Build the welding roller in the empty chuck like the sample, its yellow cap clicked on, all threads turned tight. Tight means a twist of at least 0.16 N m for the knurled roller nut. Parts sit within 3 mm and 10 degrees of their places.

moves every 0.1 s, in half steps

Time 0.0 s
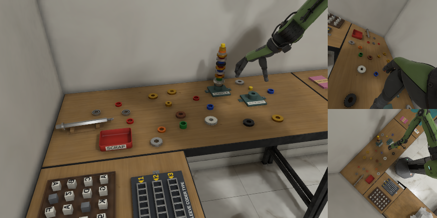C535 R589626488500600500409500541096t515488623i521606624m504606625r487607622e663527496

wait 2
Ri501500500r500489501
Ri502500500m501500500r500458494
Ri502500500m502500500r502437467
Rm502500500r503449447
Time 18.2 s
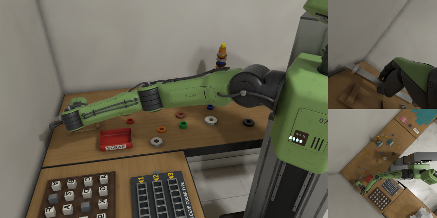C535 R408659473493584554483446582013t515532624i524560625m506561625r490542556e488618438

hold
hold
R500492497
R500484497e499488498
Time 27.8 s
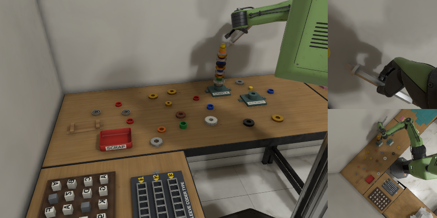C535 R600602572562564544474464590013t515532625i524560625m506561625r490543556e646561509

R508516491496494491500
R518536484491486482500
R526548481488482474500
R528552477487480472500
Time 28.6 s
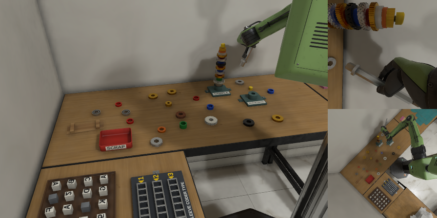C535 R611622564570551550444496583013t515532625i524561626m506561625r490543556e650554509

R521546472479478476500
R518542471479478476500
R514538472479478476500
R511536474480476477500
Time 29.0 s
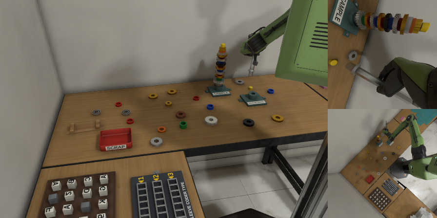C535 R615631559570545555432519571013t515533625i524561626m506561625r490543556e651552509

R508534477480474477500
R504532479482474479500
R503532480480474480500
R500530483481472482500
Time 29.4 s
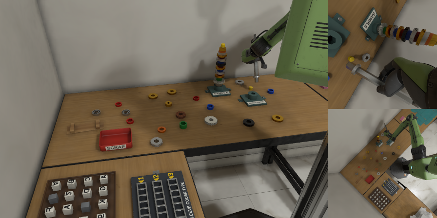C535 R616638555565543562424539553013t516533625i524561626m506562625r490543556e651550509

R496528485482470483500t502523491i497486495
R493524490482468483500
R491524492484468485500e495494504
R488522491484468485500e502502499
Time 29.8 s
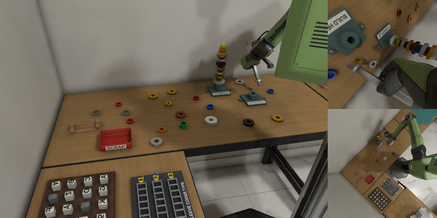C535 R613643554555544571420553528013t516533624i523562626m506562625r490543556e648547511

R488522494485468486500e495498504
R485522496484466489500e484490509
R482522499483466490500t500523491i498485494e483488510
R478518501484466492500e478486511
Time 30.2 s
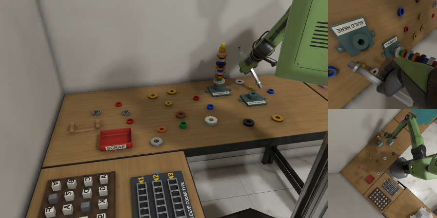C535 R610648554540549578421562501013t516534624i523562626m506562625r490543556e647546512

R478518501482466493500e475486514
R478518501481466494500e472486513
R478518501480466497500e472486513
R478516501479468498500e474488512
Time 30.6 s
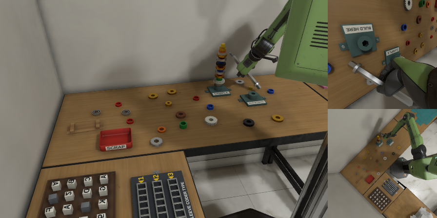C535 R605653555522559578426562473013t516534624i523562626m506562625r490543556e642543514

R480512500477470500500e476490511
R483508500475470504500t499522491e479492508
R486504501473474508500e488496504
R490498503473476511500e496500501
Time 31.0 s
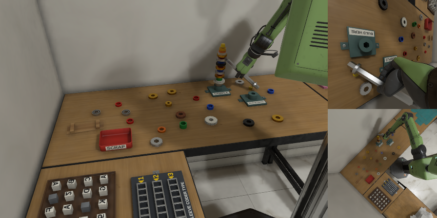C535 R601655555506571570432554451013t516534624i523562626m506562625r490543556e639541516

R494490505475478516500e509506496
R498480504477480522500e523512490
R504476502481482527500e535520483
R507472502484484532500e540528480
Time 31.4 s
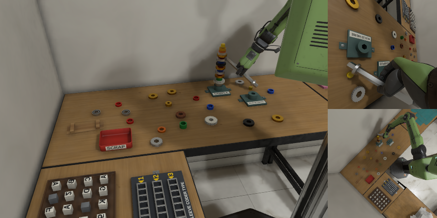C535 R600652556481581555434531431013t515533624i523562625m506562625r490543556e643543514

R510474500490484533500e542536476
R509474496495484534500e541538474
R510474493499484536500e537542472
R511474492502484536500e532544473
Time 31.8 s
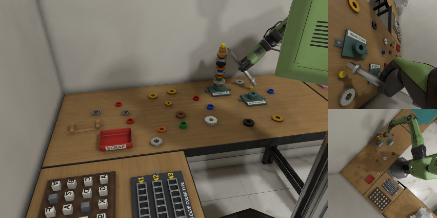C535 R601646555454575548437512423013t515533624i523562625m506562625r490543556e652550508

R513478488505482534500e526544475
R514478485510482533500e520544477
R515478484511480532500e518540477
R519478478511480532500
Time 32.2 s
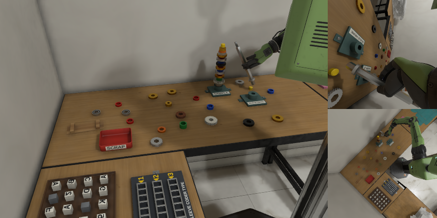C535 R603642553434560545446504416013t515533624i523562625m506562625r490543556e657559503

R522480473513480530500
R523480468514482532500
R524484459514482532500
R523488450515484534500
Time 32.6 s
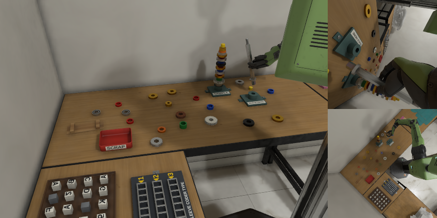C535 R608637544415535539458501409013t515533624i523561625m506562625r490543556e659566498

R519494443515488534500
R515500436514492535500
R510504437511494532500
R504506442509498528500
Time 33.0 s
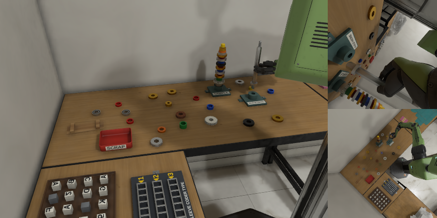C535 R611637533408512537463501407013t515533624i523561625m506562625r490543556e662575491

R501504454507498522500
R499502468504500515500
R498500484503500508500
hold
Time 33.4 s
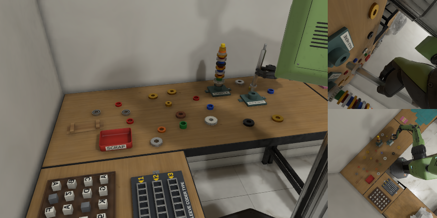C535 R610637526407499537463500407013t515533624i523561625m506562625r490543556e663579486

hold
Ri499487495m499489495
hold
hold
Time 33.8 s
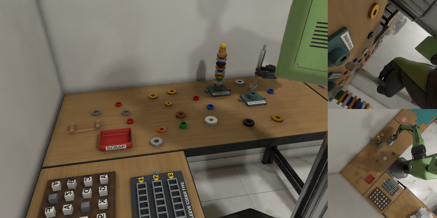C535 R610637526407499537463500407013t515533624i525561625m506562625r490543556e663579486

R502498499498498497500
R503496500496498495500
R503496500495498494500
R503498500496498495500
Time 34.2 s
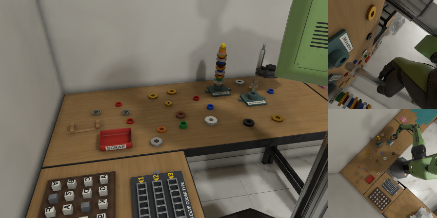C535 R611637526407503535465499407013t515533624i525561625m506562625r490543556e664578487

R502498499498498497500
hold
hold
R497496500
R494496499497498500500
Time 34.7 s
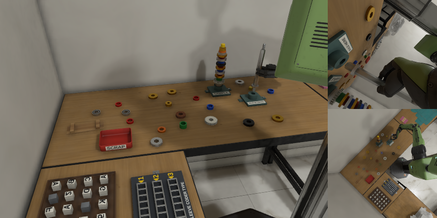C535 R611637526406505535465498406013t515533624i525561625m506562625r490543556e664577487

R494496499
hold
hold
hold
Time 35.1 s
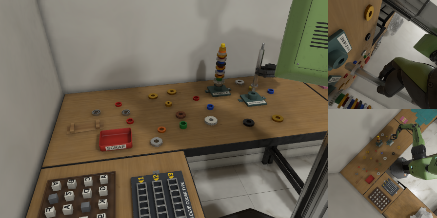C535 R610637526406506534466497406013t515533624i525561625m506562625r490543556e664577488

R499508498e500512500
R499522498e500526500
R500530500e500534500
R501524502e498528501
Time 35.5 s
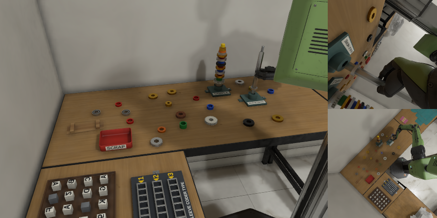C535 R610641526406506534466497406013t515533624i525561625m506562625r490543556e664581488

R500510500
hold
hold
hold
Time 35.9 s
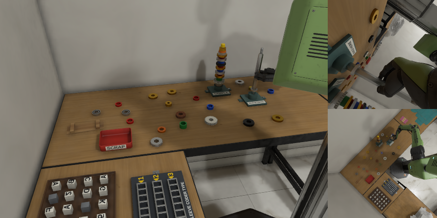C535 R610642526406506534466497406013t515533624i525561625m506562625r490543556e664582488

hold
R500502500
R500510500e500514500
R500522497t502523491e500526500
R500530500e498532501
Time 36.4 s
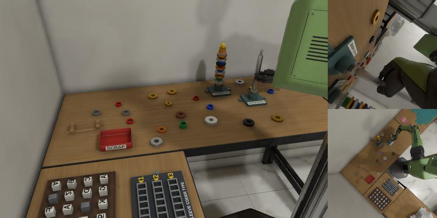C535 R610645526406506534466497406013t515533624i525560625m506562625r490543556e664585488

R500522500e500524500
hold
hold
hold
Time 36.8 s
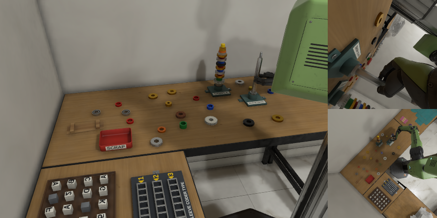C535 R610647526406505534466497406013t514532624i524560625m506561625r490543556e664588488

hold
R500502500t502514496i498493498m500494498
Rt500501500i500499500m500499500
Rt500499500i500501500m500501500
Rt500498500i501503500m500503500
Rt500497500i500504500m500504500
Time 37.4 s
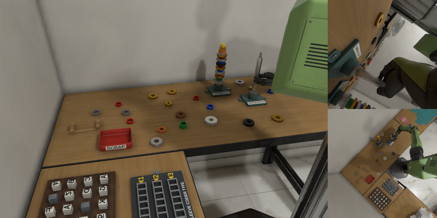C535 R610648526406506534466497406019t514529625i525563625m506564625r490543556e664588488

Rt501493500i500507500m500507500r500499502
Rt501485499i500515500m500515500r500499505
Ri500514500r500499505
Rt501491500i499509500r500499505
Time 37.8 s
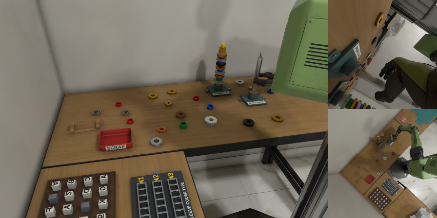C535 R610648526406506534466497406047t515516624i525577625m506578625r490542561e664588488

Ri499503500r500499505
Rr500499504
Ri500501500r500499503
R509496496
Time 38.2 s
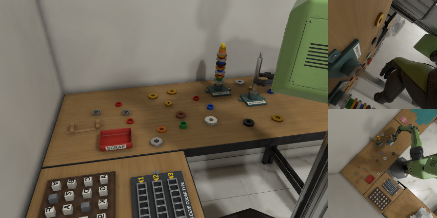C535 R610647526406506534466497406050t515514625i524579625m506579625r490540565e664588488

R528492491500496503500
R548486484498494504500
R557482479498492504500
R556482481500492503500
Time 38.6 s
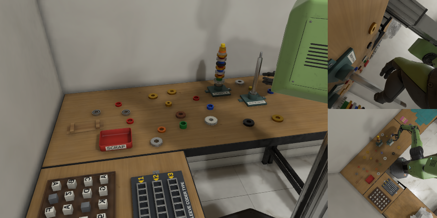C535 R621644522405504530470496405051t515514625i524579625m506579625r490540566e665587487

R544484485
R527490489500498503500
R512494496
R503498498
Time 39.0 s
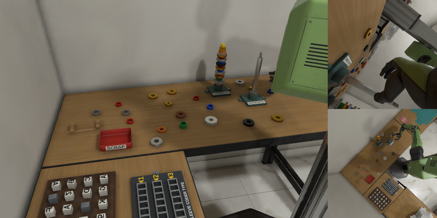C535 R626643521404502528472495404051t515514625i524579625m506579625r490540566e666586486

hold
hold
hold
hold
hold
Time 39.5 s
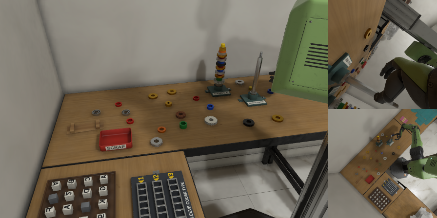C535 R626643521404502528472495404051t515514625i524579625m506579625r490540566e666586486

hold
hold
hold
hold
hold
